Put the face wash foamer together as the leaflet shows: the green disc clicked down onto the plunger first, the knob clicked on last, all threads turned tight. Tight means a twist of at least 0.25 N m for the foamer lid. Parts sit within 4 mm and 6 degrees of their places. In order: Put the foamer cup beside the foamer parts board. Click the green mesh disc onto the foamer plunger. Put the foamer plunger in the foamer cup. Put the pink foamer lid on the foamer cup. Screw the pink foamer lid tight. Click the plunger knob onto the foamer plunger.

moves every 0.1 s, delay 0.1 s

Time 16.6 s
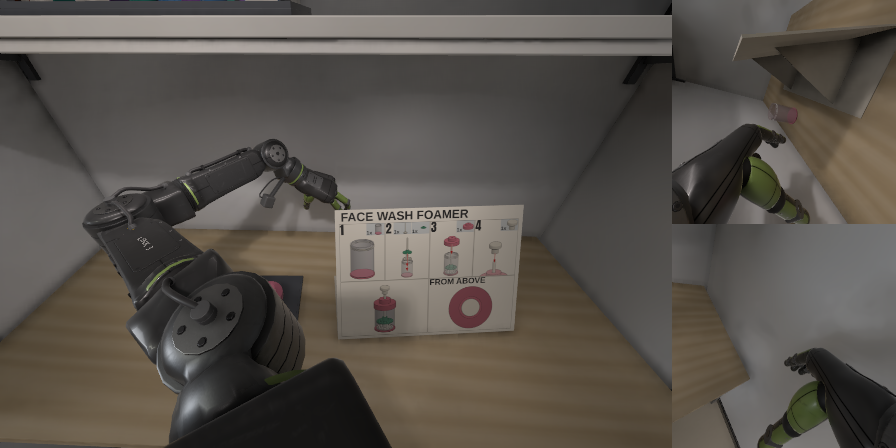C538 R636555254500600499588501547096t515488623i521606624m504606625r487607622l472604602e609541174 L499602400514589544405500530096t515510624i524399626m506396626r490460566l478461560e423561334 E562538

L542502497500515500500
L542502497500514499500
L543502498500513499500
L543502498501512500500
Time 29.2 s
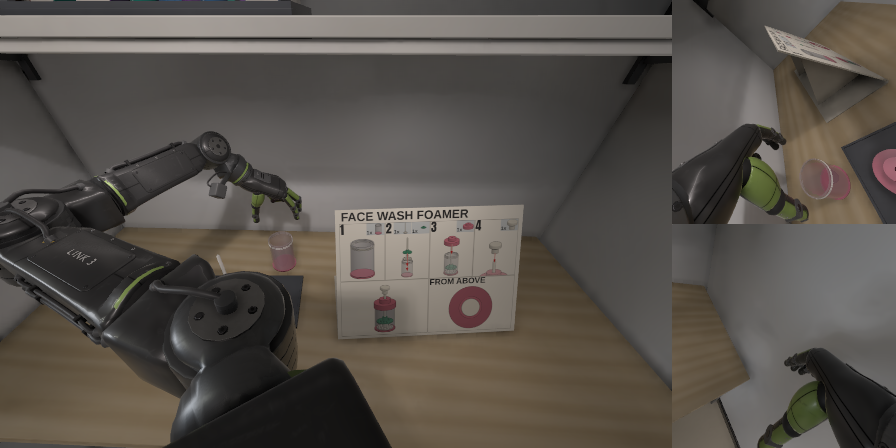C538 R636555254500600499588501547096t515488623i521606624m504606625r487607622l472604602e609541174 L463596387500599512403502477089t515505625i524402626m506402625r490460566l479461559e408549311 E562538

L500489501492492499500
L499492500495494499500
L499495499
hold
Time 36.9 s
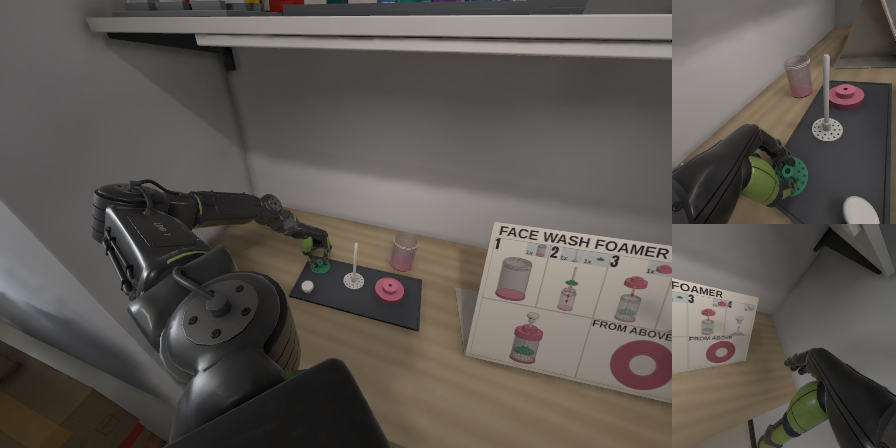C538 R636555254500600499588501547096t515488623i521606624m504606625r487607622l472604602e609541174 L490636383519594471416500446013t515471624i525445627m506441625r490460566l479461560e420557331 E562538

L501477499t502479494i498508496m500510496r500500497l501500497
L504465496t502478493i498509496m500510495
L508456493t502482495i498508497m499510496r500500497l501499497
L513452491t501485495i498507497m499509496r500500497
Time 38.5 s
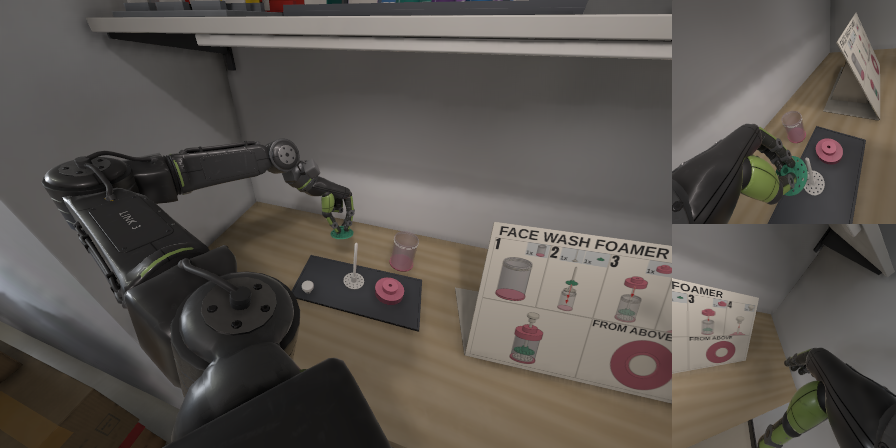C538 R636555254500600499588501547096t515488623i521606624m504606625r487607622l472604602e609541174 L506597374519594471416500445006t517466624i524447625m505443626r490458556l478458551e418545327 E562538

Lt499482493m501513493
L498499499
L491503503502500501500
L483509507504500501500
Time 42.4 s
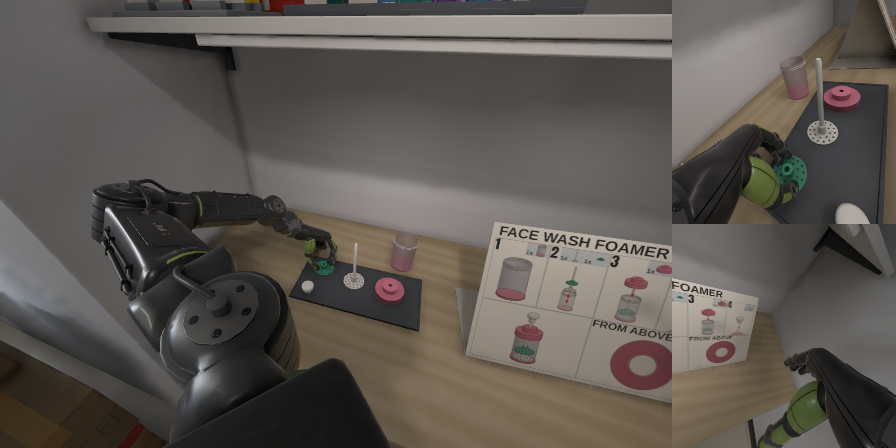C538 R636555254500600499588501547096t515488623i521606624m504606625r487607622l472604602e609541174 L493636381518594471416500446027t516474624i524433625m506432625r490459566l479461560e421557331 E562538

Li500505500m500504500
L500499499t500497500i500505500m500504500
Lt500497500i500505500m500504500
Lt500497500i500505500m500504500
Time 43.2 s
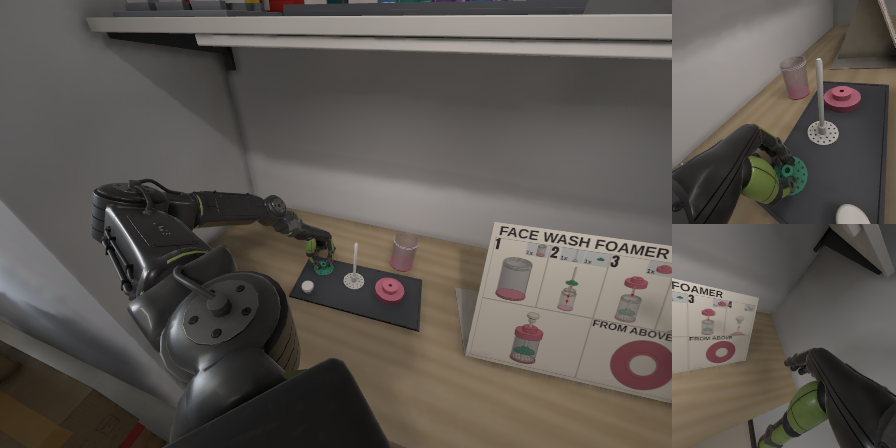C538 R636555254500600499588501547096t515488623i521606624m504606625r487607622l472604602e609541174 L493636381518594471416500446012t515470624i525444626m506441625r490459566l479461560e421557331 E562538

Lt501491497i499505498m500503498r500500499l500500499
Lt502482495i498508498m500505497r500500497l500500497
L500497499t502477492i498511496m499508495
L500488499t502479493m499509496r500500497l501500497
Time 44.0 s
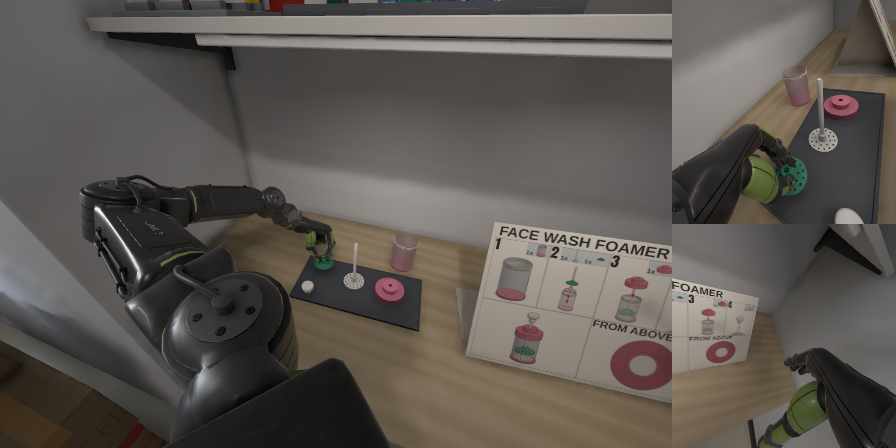C538 R636555253500600499588501547096t515488623i521606624m504606625r487607622l472604602e609541174 L494625381518594472416500446008t514467624i525446626m506442625r490459561l479460555e418554328 E562538

L514453491t504484495m500509496r500500497l500500498
L517457489t504481494i497510496m499510495l500499498
L517462490t503480493r500499498l500499498
L514471491
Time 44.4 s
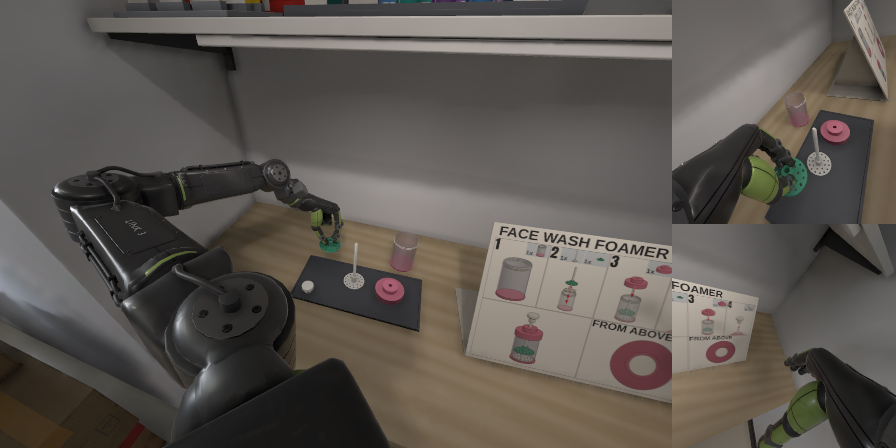C538 R636555254500600499588501547096t515488623i521606624m504606625r487607622l472604602e609541174 L500606377518594472416500446009t515467624i524445626m506442625r490460558l479459552e417549327 E562538

L511478493i498511495r499499499l500499499
L507485495
L504490496t503484495i498509496m500509496r499499499
L503494496t503487496i498507498m500507497
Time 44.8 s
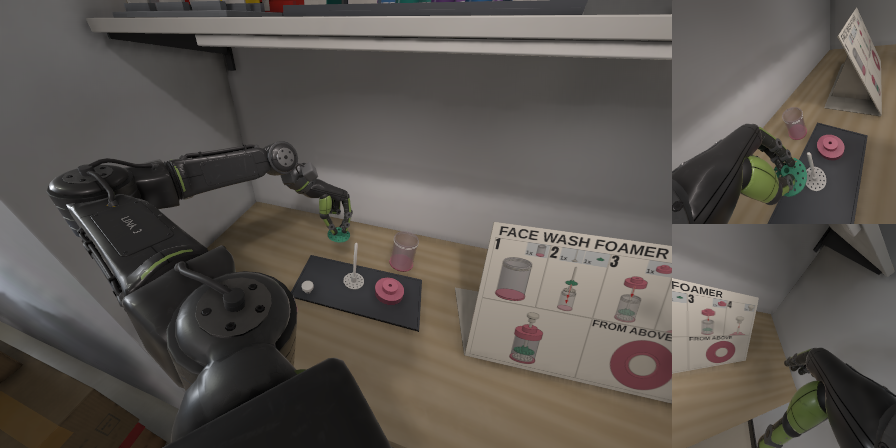C538 R636555254500600499588501547096t515488623i521606624m504606625r487607622l472604602e609541174 L504598375518594472416499446008t514467624i524446625m505442625r490458557l478458551e417548327 E562538

L502495497r500499499
Li498508497r500499499
hold
hold
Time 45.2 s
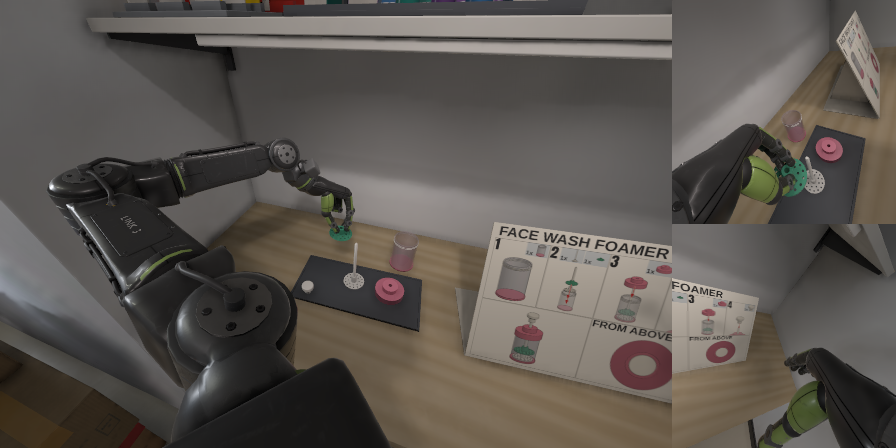C538 R636555254500600499588501547096t515488623i521606624m504606625r487607622l472604602e609541174 L505597374518594472416500446009t515467624i524445626m506442625r490457556l478458551e417548328 E562538

L507499494500500498500
L514500490500500496500
L518501487501500495500
L518501487501500495500
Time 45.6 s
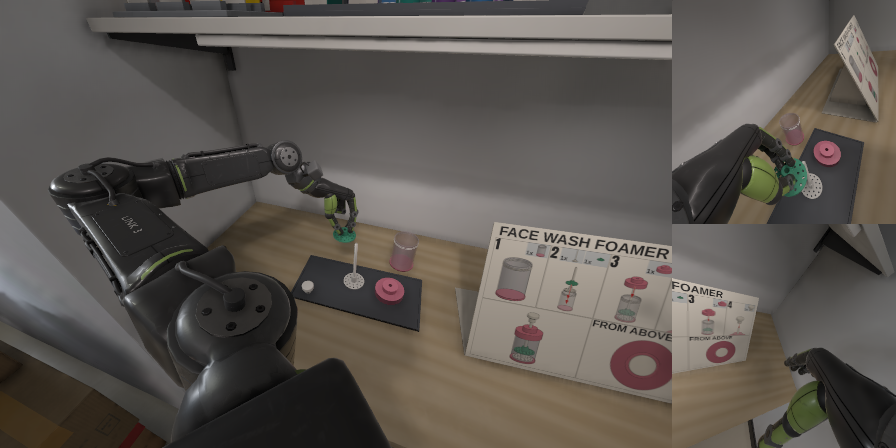C538 R636555254500600499588501547096t515488623i521606624m504606625r487607622l472604602e609541174 L509597372521593471416503446009t515467624i524445626m506442625r490457556l478458551e418548328 E562538

L513504490501500497500
L507508494
L503509497500500499500
L500507498
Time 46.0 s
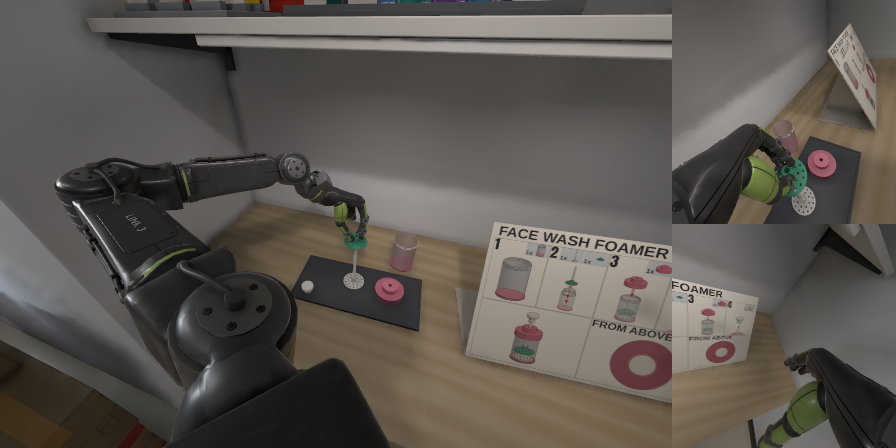C538 R636555254500600499588501547096t515488623i521606624m504606625r487607622l472604602e609541174 L515600369525593472416506446009t515467624i524445626m506442625r490457556l478458551e419548329 E562538

L499505499
L499503498
hold
hold
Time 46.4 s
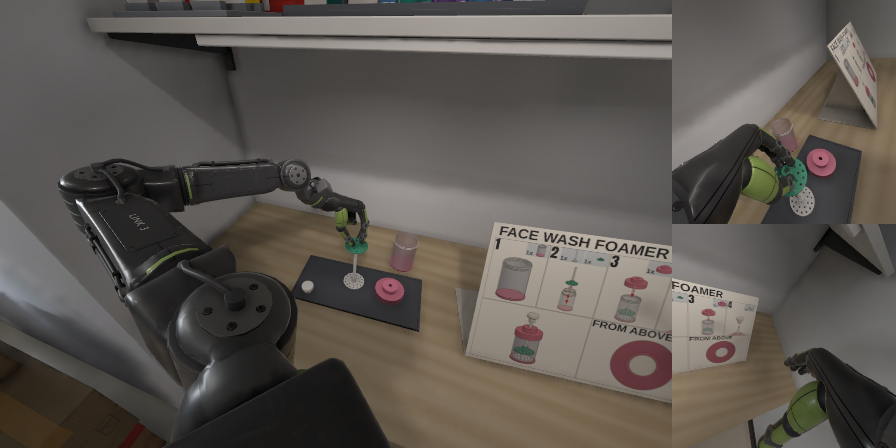C538 R636555254500600499588501547096t515488623i521606624m504606625r487607622l472604602e609541174 L515603368525593472416507446009t515467624i524445626m506442625r490457556l478458551e419549329 E562538

L500499499
hold
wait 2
L499509499
L499520498
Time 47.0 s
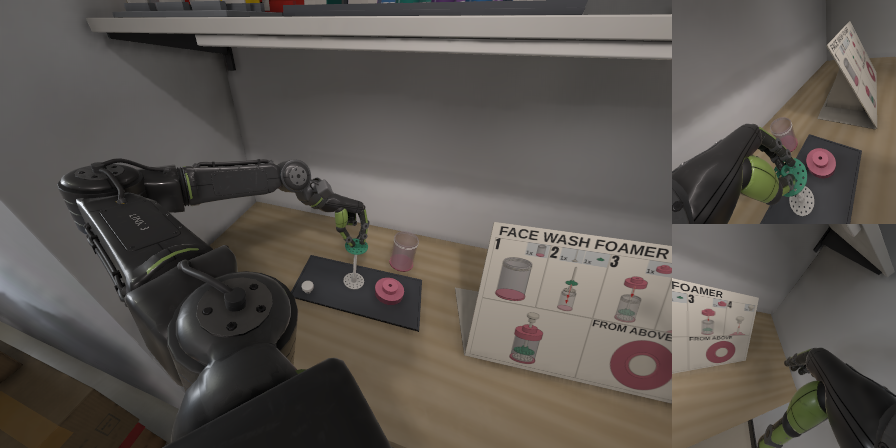C538 R636555254500600499588501547096t515488623i521606624m504606625r487607622l472604602e609541174 L514604369525593472416507446009t515467624i524445626m506442625r490457556l478458551e419549329 E562538

L500529498
L500535499
L500537499
L499535499501499500500t502486496m500508496
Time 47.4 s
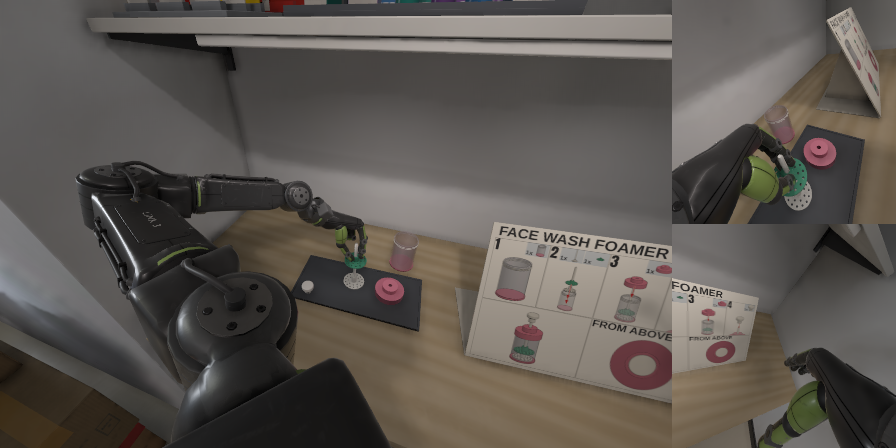C538 R636555254500600499588501547096t515488623i521606624m504606625r487607622l472604602e609541174 L515619369525593472416507446009t515467624i524445626m506442625r490457556l478458551e422550332 E562538

L499528498
L499522498t502485495i498509497
L499516499t502486496i498508497
L500511499
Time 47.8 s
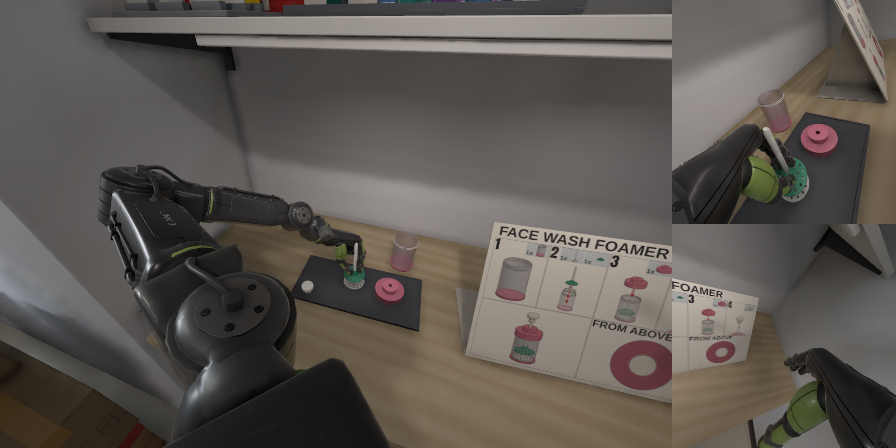C538 R636555254500600499588501547096t515488623i521606624m504606625r487607622l472604602e609541174 L515630369526593473417507445009t514468624i524445626m506442625r490457556l478458551e424553335 E562538

L500510498
L499513498t502484495i498508497
L498512498t502481493i498509496
Lt502479493i497510496m500508497
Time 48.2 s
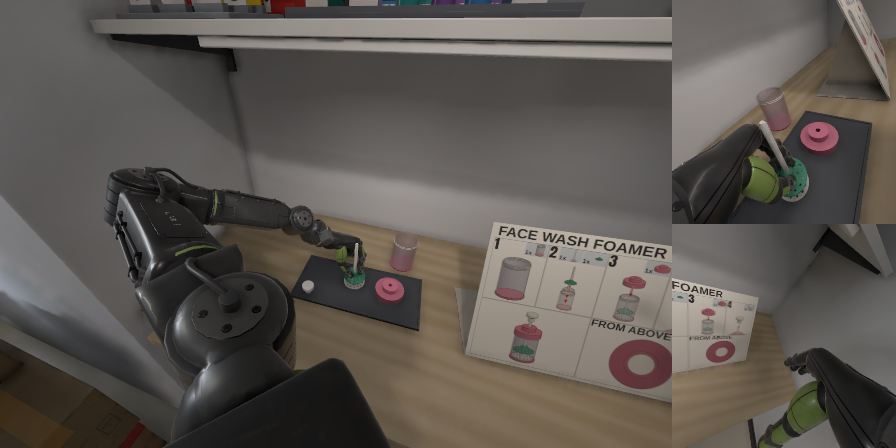C538 R636555254500600499588500547096t515488623i521606624m504606625r487607622l472604602e610541175 L515631370527593474417508445008t516468624i524446625m506443624r490457556l478458551e425554337 E562538

Li497510496
hold
L499510498t501485495i498508497m499506498
L499504498t500495499i499503499m500502500
L499498498t500501500i500499500m500499500
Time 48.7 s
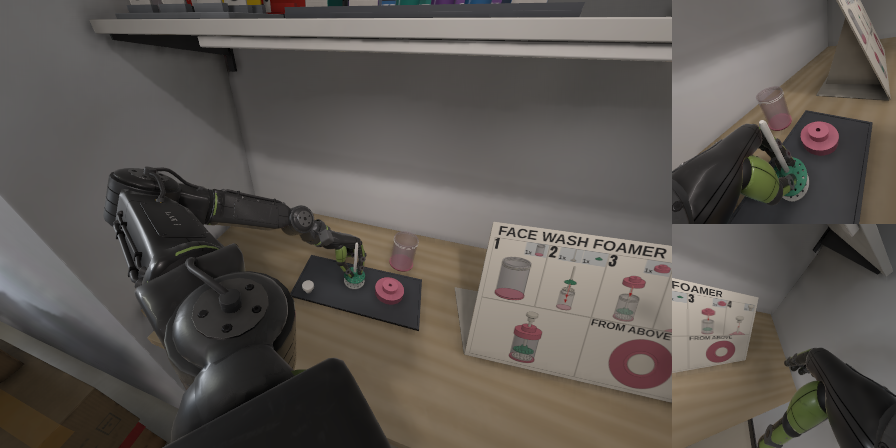C538 R636555254500600499588501547096t515488623i521606624m504606625r487607622l472604602e609541175 L515631370526593473417508445009t516468624i524446625m506443623r490457556l478458551e425553337 E562538

L499497499t500503500i500497500m500497500
L499497498t500505500i500495500m500496500
L499487498t500506500i501487500m500492501r500502504l501502502
L499476498501500500500t500504500i500490499m500494501r500501504l500501503e492497492
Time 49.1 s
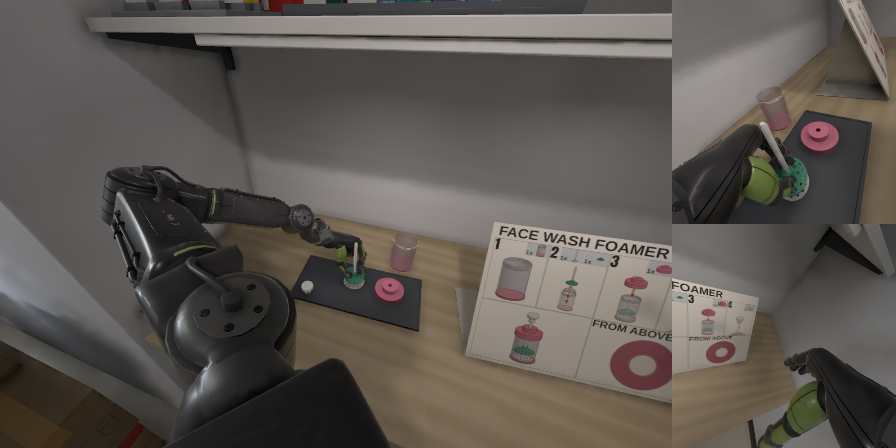C538 R636555254500600499588501547096t515488623i521606624m504606625r487607622l472604602e609541174 L515630368526593473417507445017t516472624i524441626m506439624r490457556l478458551e424552335 E562538

L499468498504500503500t499500500i500494500r500502507l501502506
L500465498507500506500
L501470496510500509500r500500504l500500503
L502476496513499511500r500500502l500500502
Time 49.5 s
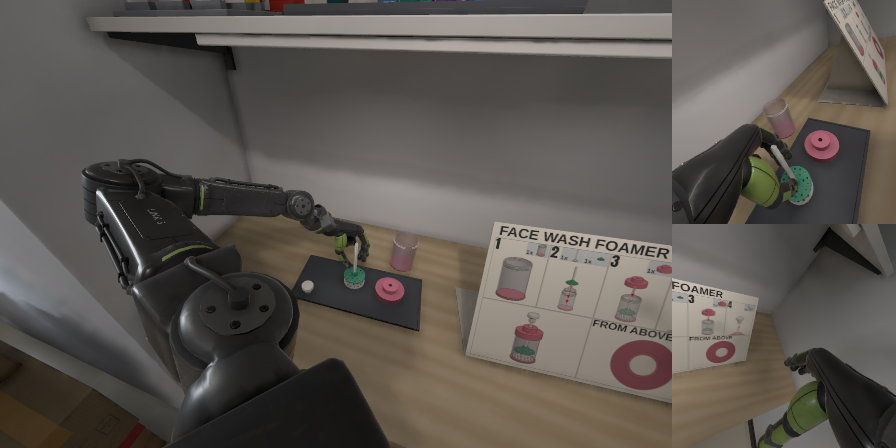C538 R636554254500600499588501547096t515488623i521606624m504606625r487607622l472604602e609541174 L514617369520596480416506446025t515473624i524433626m506434625r490460563l479461557e421546332 E562538

L502481497513499510500r500500502l500500502
L501484498510500508500
L501488498507500506500r500500501
L500492498505500504500r500500501
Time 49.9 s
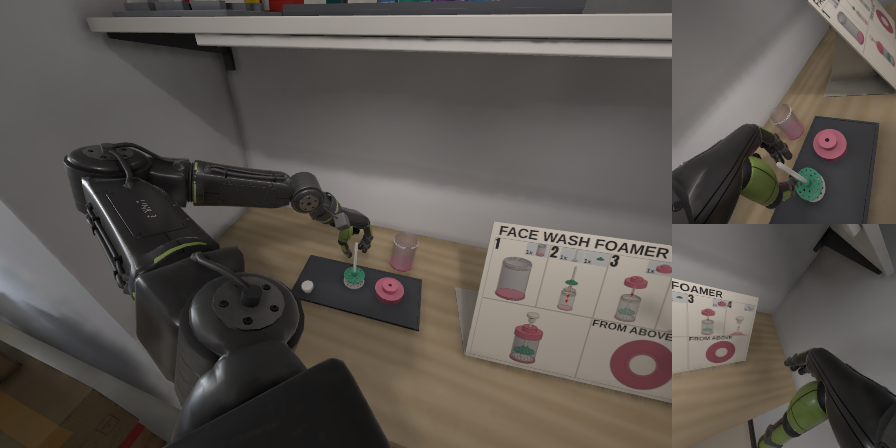C538 R636555254500600499588501547096t515488623i521606624m504606625r487607622l472604602e609541174 L514610369506600497416504446025t515473624i524433626m506434625r490460565l478461559e422542332 E562538

L500495498504500502500
L500496498
hold
hold
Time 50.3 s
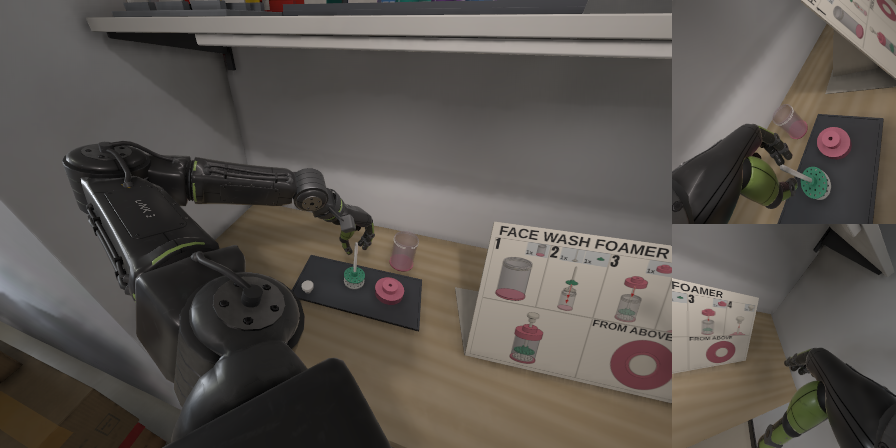C538 R636555254500600499588501547096t515488623i521606624m504606625r487607622l472604602e609541174 L515608368504600501416504446025t515473624i524433626m506434625r490460566l478461559e422542332 E562538

hold
Lt500496501i500506500m500504501
hold
Lt500495500i500506500m500505500
Lt500494500i500506500m500506500
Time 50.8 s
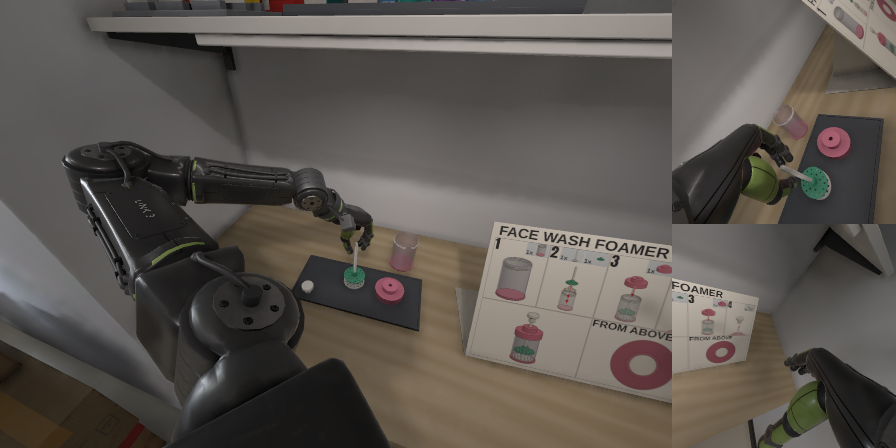C538 R636555254500600499588501547096t515488623i521606624m504606625r487607622l472604602e609541174 L514608368504600501416504446016t515469625i524438626m506438626r490460566l478461559e422542332 E562538

Lt500494500i500506500m500506500
Lt500495500i500507500m500505500
Lt500494500i500507500m500506500
Lt500494500m500506500
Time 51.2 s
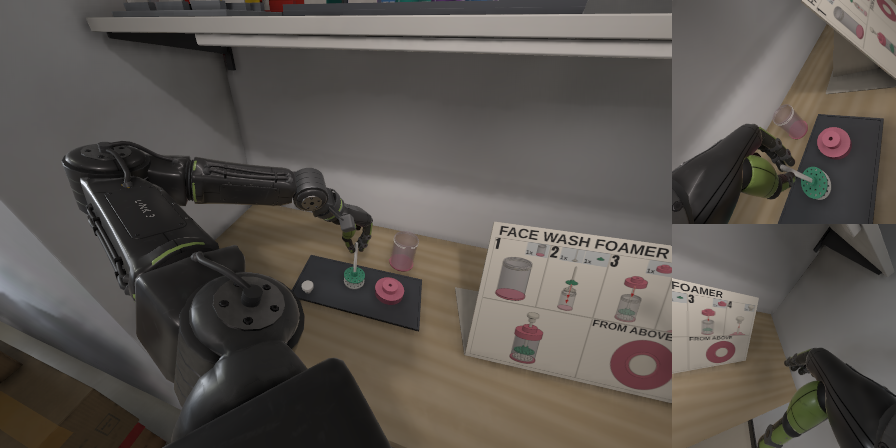C538 R636555254500600499588501547096t515488623i521606624m504606625r487607622l472604602e609541174 L515608368504600501416504446003t515463625i524446626m506445626r490460566l478461559e422542332 E562538

L500497498t500494500i499504499
L500493498t500495498i499504498m500502498r500500499
L501488499r500500497l500500498e498503499
L503483500500502500500
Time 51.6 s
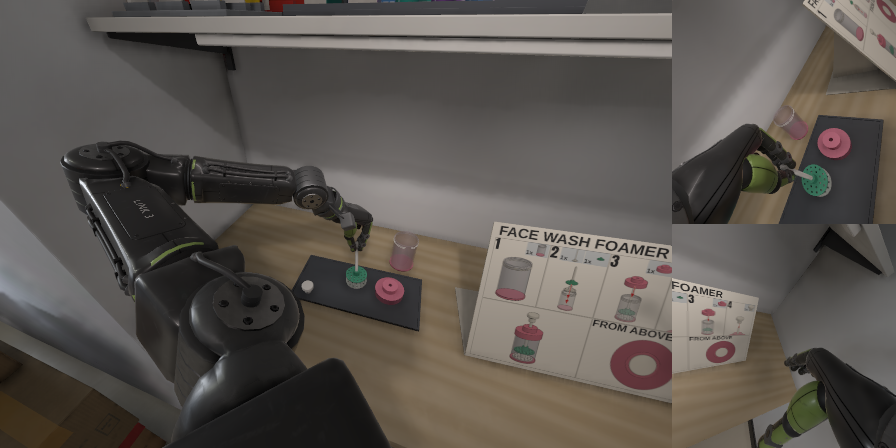C538 R636555254500600499588501547096t515488623i521606624m504606625r487607622l472604602e609541174 L515606368504600501416504446000t515461625i524449626m507446625r490460565l478461559e421543331 E562538

L506478502500505500500r500500497l501500497
L511473504500508501500r500499498
L517470507500511501500
L523469511500514500500
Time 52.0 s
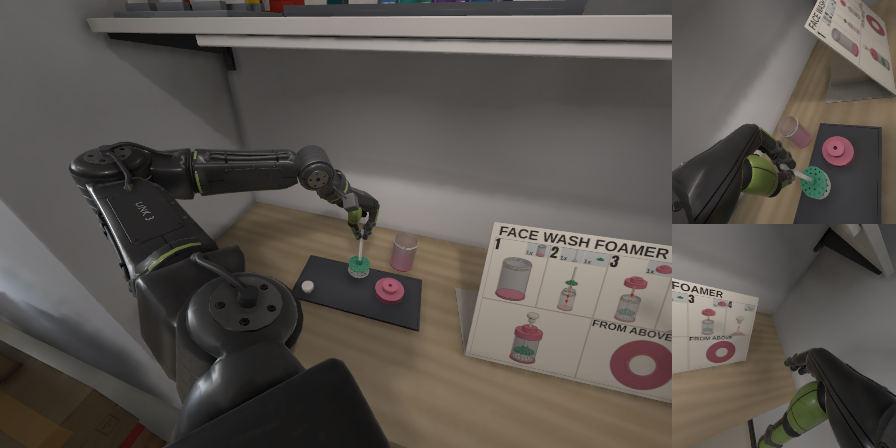C538 R636555254500600499588501547096t515488623i521606624m504606625r487607622l472604602e609541174 L519595371503600501410503456000t515461625i524449625m507446625r490459562l479461556e425544335 E562538

L529470513500516499500
L533473515500517500500
L534476516501518500500
L535479516501518500500r500500499l500499499
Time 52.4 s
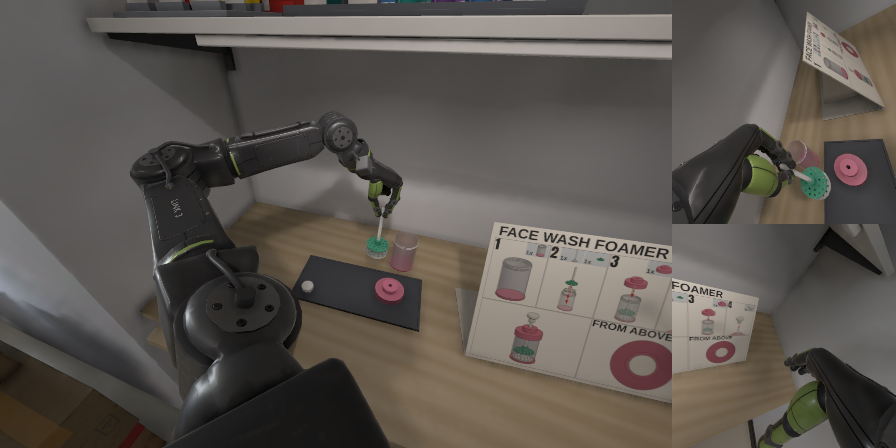C538 R636555254500600499588501547096t515488623i521606624m504606625r487607622l472604602e609541174 L533584378503600500402503480000t515461625i524449625m507446625r490459562l479461556e439550347 E562538

L533484515501516500500
L530488514501514500500
L525492512500512500500
L520497508500510500500
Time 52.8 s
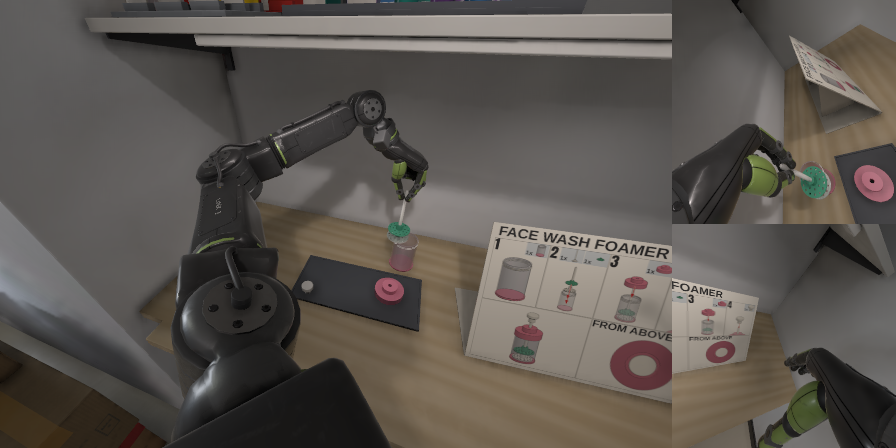C538 R636555253500600499588501547096t515488623i521606624m504606625r487607622l472604602e609541173 L546579384503600499400503502000t515461625i524449625m507446625r490459561l479460555e457554355 E562538

L514500505501507499500
L508502503501505499500
L504503502501503500500
L502503500501502500500
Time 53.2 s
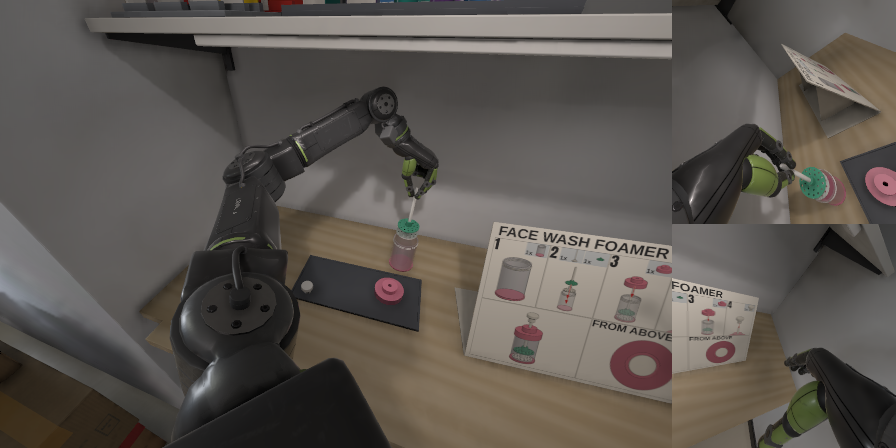C538 R635555253500600499588501547096t515488623i521606624m504606625r487607622l472604602e609541173 L551580387503600500401503511000t515461625i524449625m507446625r490459561l479460555e464556356 E562538

L500502499
hold
L500499498500500500500
L500499498
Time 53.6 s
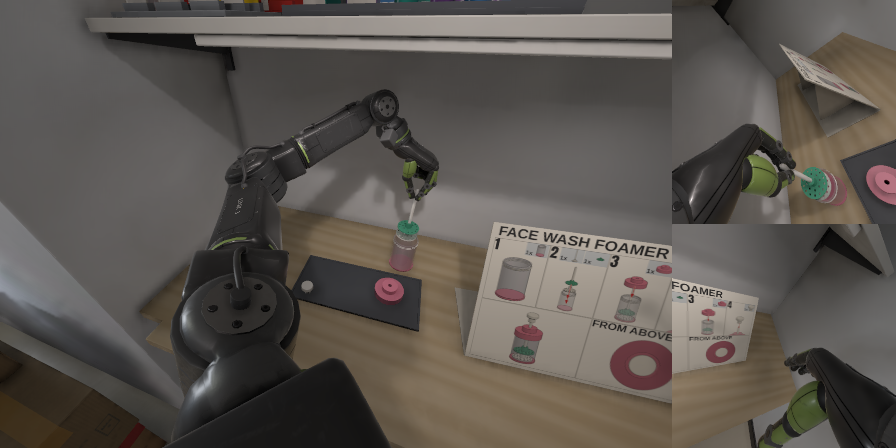C538 R636555253500600499588501547096t515488623i521606624m504606625r487607622l472604602e609541173 L551581387503600500401503512000t515461625i524449625m507446625r490459561l479460555e464556356 E562538

hold
hold
hold
L499500499
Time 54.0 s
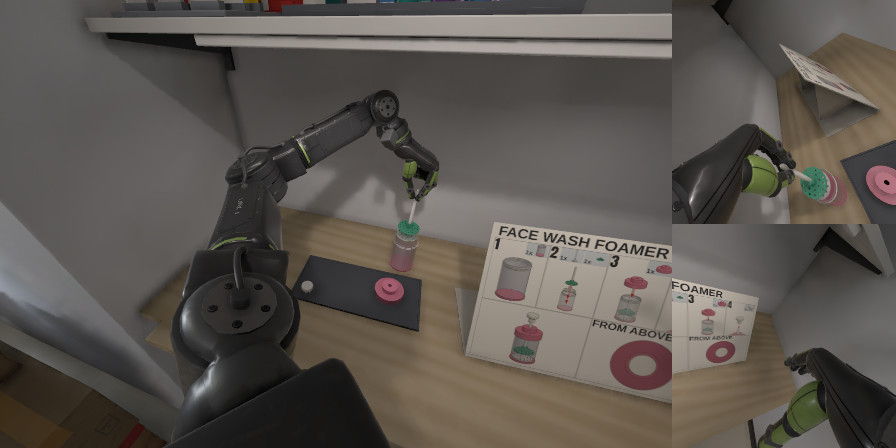C538 R636555253500600499588501547096t515488623i521606624m504606625r487607622l472604602e609541173 L551581387503600500401503512000t515461625i524449625m507446625r490459561l479460555e464556356 E562538

L499502498
L499503498
L499502498
L499502498
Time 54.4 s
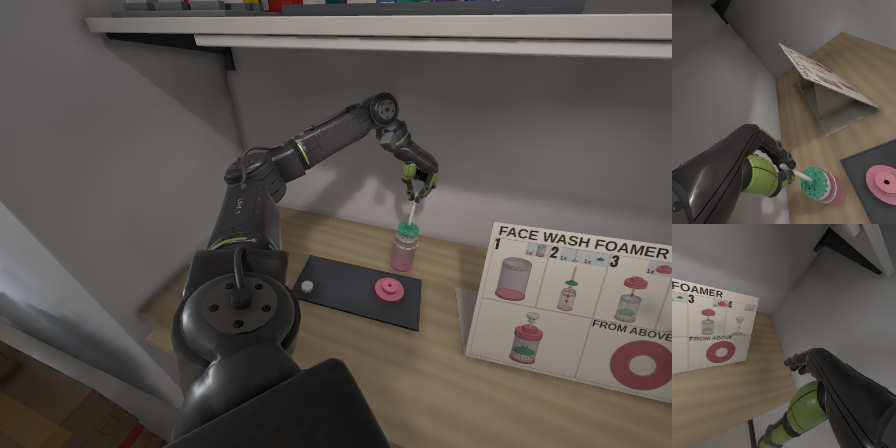C538 R636555253500600499588501547096t515488623i521606624m504606625r487607622l472604602e609541173 L551583387503600500401503511000t515461625i524449625m507446625r490459561l479460555e464556356 E562538

L500503497
L500504498
L499505498
L499506498
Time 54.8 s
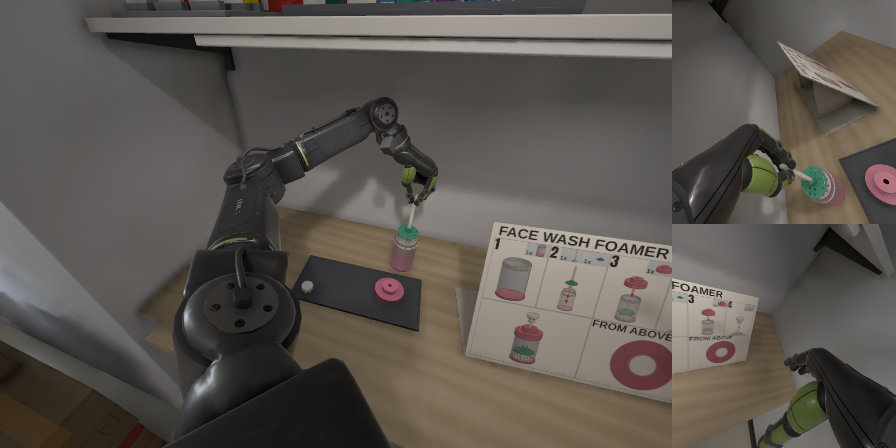C538 R636555253500600499588501547096t515488623i521606624m504606625r487607622l472604602e609541173 L551585386503600500401503511000t515461625i524449625m507446625r490459561l479460555e463557356 E562538

L499506498
L500505499
L500504499
hold
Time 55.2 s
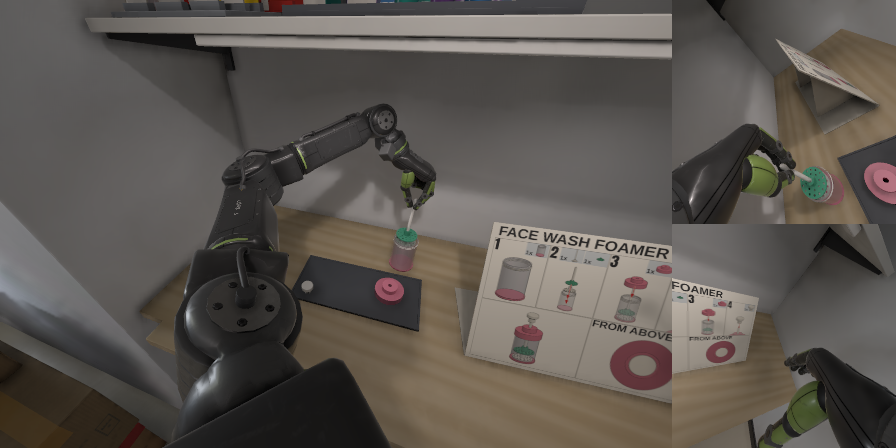C538 R636555253500600499588501547096t515488623i521606624m504606625r487607622l472604602e609541173 L551588386503600500401503512000t515461625i524449625m507446625r490459561l479460555e462557356 E562538

hold
hold
L500507498
L500517498
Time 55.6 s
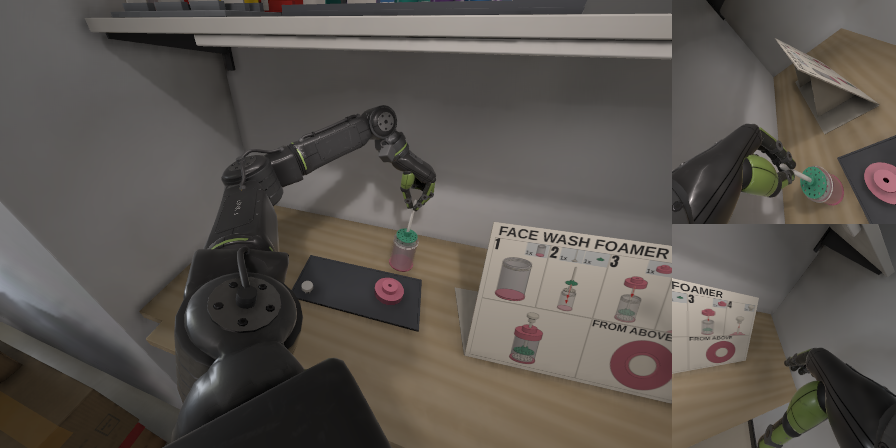C538 R636555253500600499588501547096t515488623i521606624m504606625r487607622l472604602e609541173 L551590386503600500401503512000t515461625i524449625m507446625r490459561l479460555e462557356 E562538

L500526499
L499531499e498502500
L499530499
L499524499
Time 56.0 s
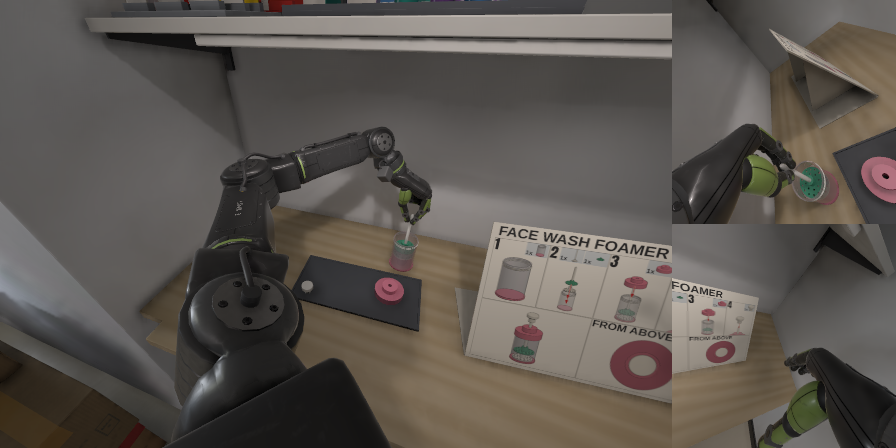C538 R636555253500600499588501547096t515488623i521606624m504606625r487607622l472604602e609541173 L551603386503600500401503512000t515461625i524449625m507446625r490459561l479460555e461559355 E562538

L499517498
L499510498
L500505498
L500503499
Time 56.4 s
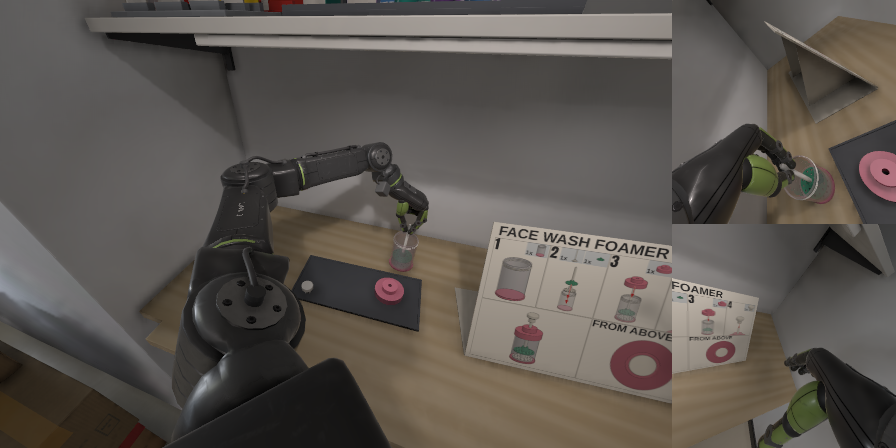C538 R636555253500600499588501547096t515488623i521606624m504606625r487607622l472604602e609541173 L551609386503600500401503512000t515461625i524449625m507446625r490459561l479460555e460560355 E562538

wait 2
L499500498
hold
Lm500501500
Lt500508501i502490502m500490502r500500501l500501501
L499499498t500529502i502468503m501470503r500500502l500501503
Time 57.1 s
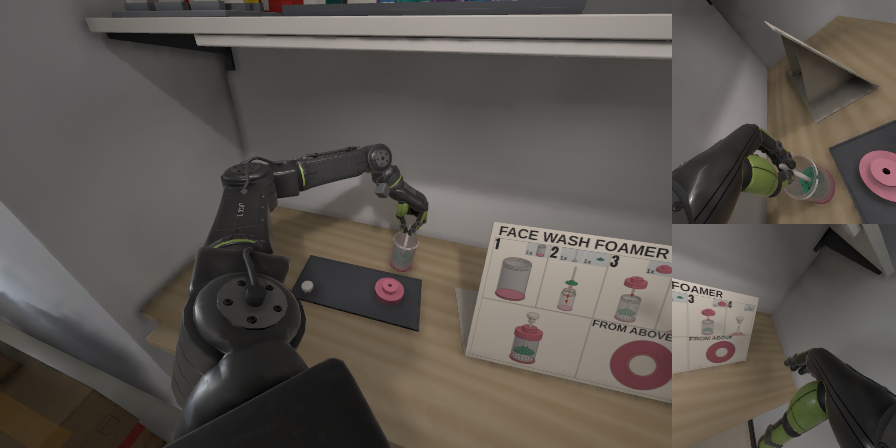C538 R636555253500600499588501547096t515488623i521606624m504606625r487607622l472604602e609541174 L551609386504600500401504512000t514461624i524449625m507446625r490459561l479460555e461560355 E562538

Lt500543500i500455500m501459500l500501504
L500496499t501537499m499470499r500500502l501501503
L500488499i497480497m499480497r500500502l500500502
L499479498r500500502
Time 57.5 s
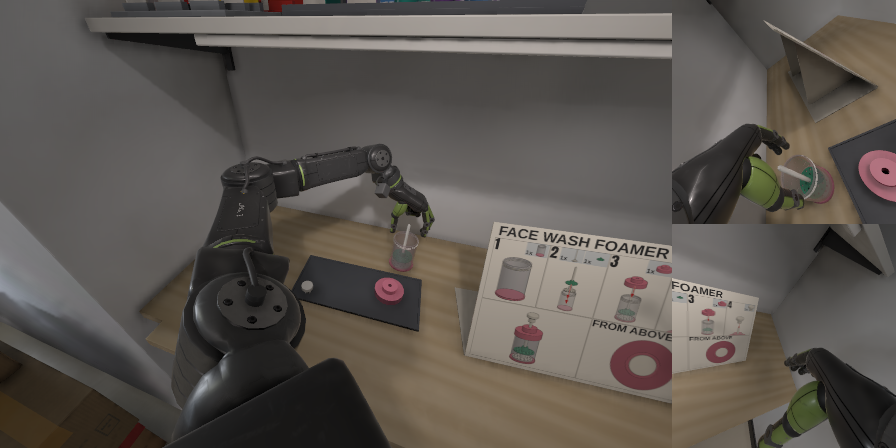C538 R636555253500600499588501547096t515488623i521606624m504606625r487607622l472604602e609541173 L551608386503600500401503512082t515503625i525405626m507406626r490459564l479461559e460560355 E562538

L498477495m500495499r500500502
L496480491i500499500
L491492481500501501500r500501501
L485505471
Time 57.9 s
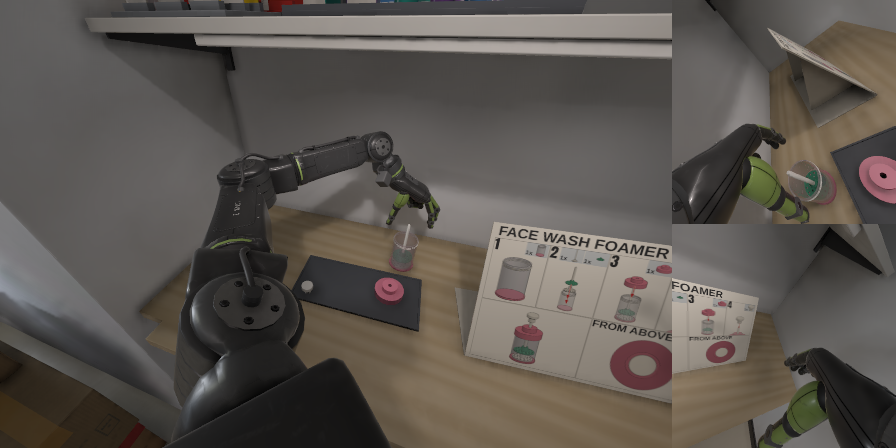C538 R636555253500600499588501547096t515488623i521606624m504606625r487607622l472604602e609541173 L550600384503600500401503512092t515507625i523400625m507400625r490459566l478461560e457557354 E562538

L481517464500500501500
L480523461
L481528462499500501500
L483529466
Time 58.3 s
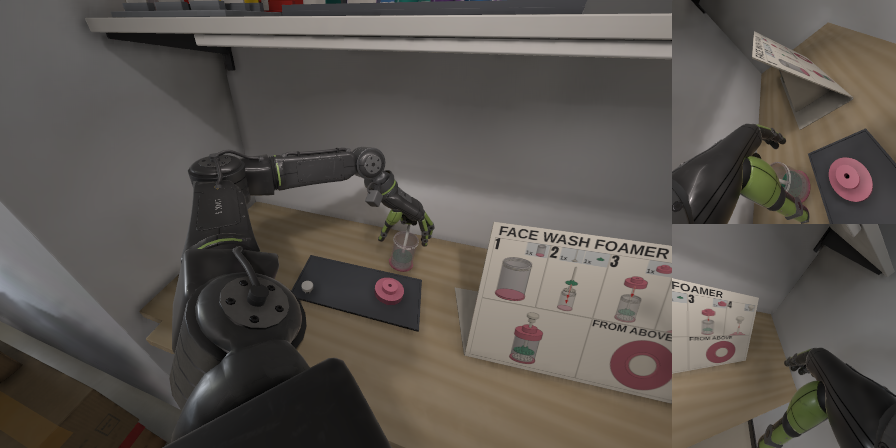C538 R636555253500600499588501547096t515488623i521606624m504606625r487607622l472604602e609541174 L542609369502600500401502512092t515507625i524400626m507400625r490460566l478461560e446553350 E562538

L487528474500500501500
L491525482500500501500
L495519489
L497513494
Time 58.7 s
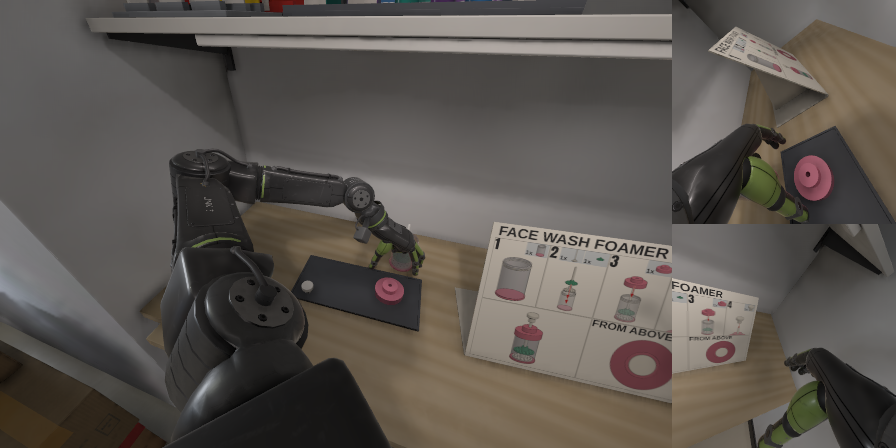C538 R636555254500600499588501547096t515488623i521606624m504606625r487607622l472604602e609541174 L537621359500600500401500512092t515507625i524400626m507400625r490460566l478461560e443552349 E562538

L499507497
L499504498
hold
hold
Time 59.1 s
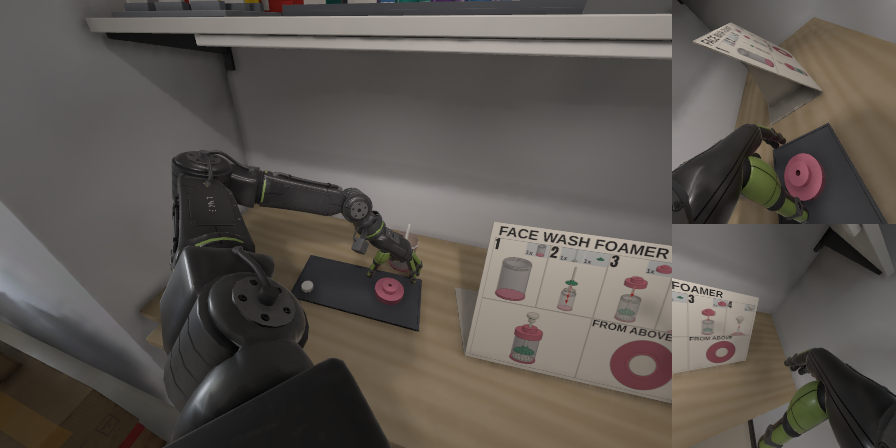C538 R636555254500600499588501547096t515488623i521606624m504606625r487607622l472604602e609541174 L537624358500600500401500512092t515507625i524400626m507400625r490460566l478461560e443552349 E562538

L500498499
hold
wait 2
L501508498
L502517498
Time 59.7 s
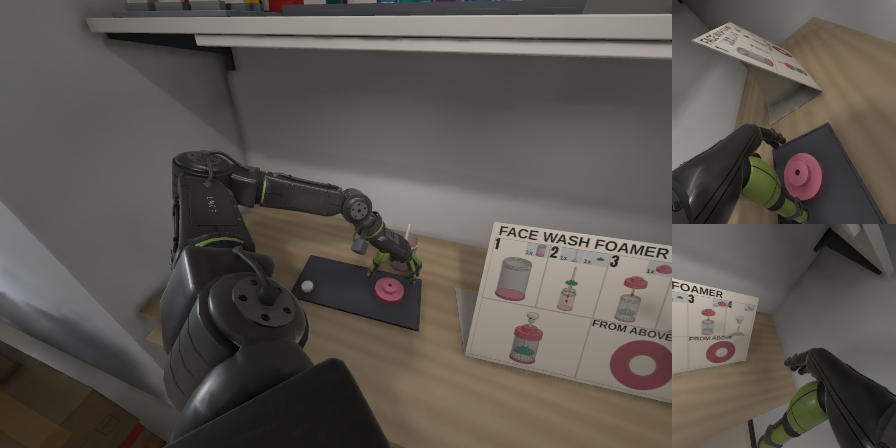C538 R636555254500600499588501547096t515488623i521606624m504606625r487607622l472604602e609541174 L537626358500600500401500512092t515507625i524400626m507400625r490460566l478461560e444553349 E562538

L501522498
L499522499
L499517499
L499510498
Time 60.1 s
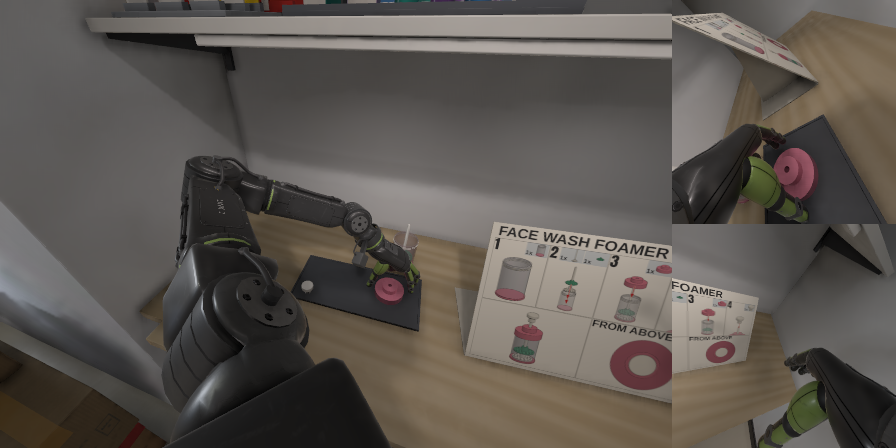C538 R636555254500600499588501547096t515488623i521606624m504606625r487607622l472604602e609541174 L537635358500600499401500512092t515507625i524400626m507400625r490460566l478461560e446555350 E562538

L500506498
L500503499
hold
hold
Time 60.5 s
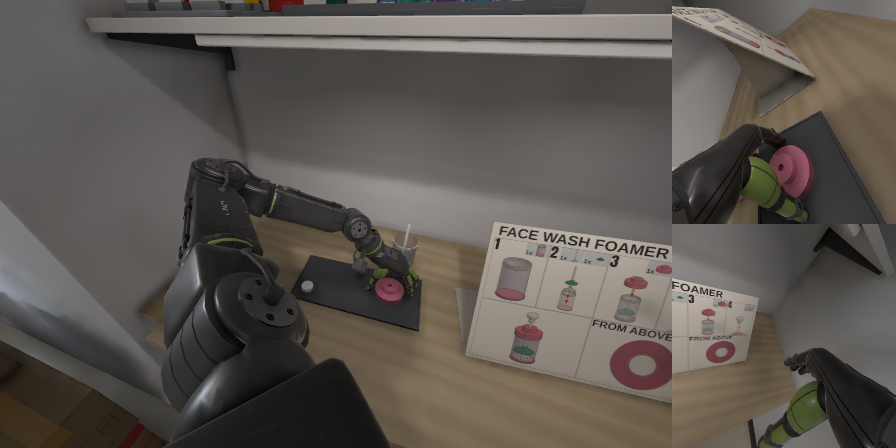C538 R636555254500600499588501547096t515488623i521606624m504606625r487607622l472604602e609541174 L538637358500600500401500512092t515507625i524400626m507400625r490460566l478461560e447556351 E562538

hold
Lt500496500i500505500m500505500
L499499499
Lm500505500
L499499499500500501500t499497499i500504499m500505500
Lt499497500i500504500m500505500
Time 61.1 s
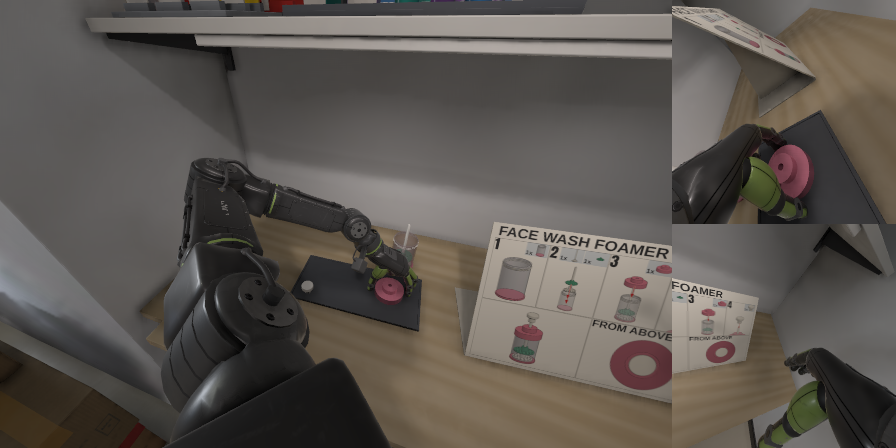C538 R636555254500600499588501547096t515488623i521606624m504606625r487607622l472604602e609541174 L537637358500600500401500512083t515503625i523405626m506405625r490460566l478461560e447556351 E562538

Lt500496500i500505500m500505500
Lt500495500i500506500m500505500
Lm500505500
Lt500501500i501500500m500505500
